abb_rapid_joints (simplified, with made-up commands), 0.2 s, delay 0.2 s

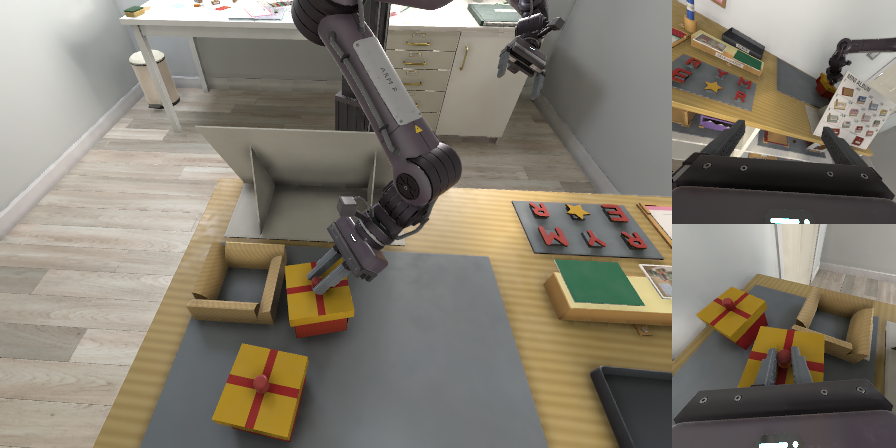R joints 10 76 -43 67 -74 -49 24, 214 -723 135, -41 -64 -64, -84 54 1, 20. L joints -7 57 -27 120 -38 11 -123, 350 53 234, 19 -90 -39, -83 -36 43, 110. Torso joints 889. Base. Camera 412 -973 631, -37 57 -74, 84 54 0
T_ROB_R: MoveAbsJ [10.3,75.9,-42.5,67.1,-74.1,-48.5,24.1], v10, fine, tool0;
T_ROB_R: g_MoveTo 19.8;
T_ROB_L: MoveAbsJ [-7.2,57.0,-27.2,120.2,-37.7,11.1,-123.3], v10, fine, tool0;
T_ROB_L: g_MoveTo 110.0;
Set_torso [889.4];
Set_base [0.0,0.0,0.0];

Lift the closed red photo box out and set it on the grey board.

T_ROB_R: MoveAbsJ [11.0,73.1,-43.4,64.2,-70.4,-50.2,21.3], v60, fine, tool0;
T_ROB_R: g_MoveTo 13.9;
T_ROB_L: MoveAbsJ [-7.2,56.9,-27.2,120.2,-37.8,11.1,-123.4], v10, fine, tool0;
Set_base [-0.1,0.0,0.0];
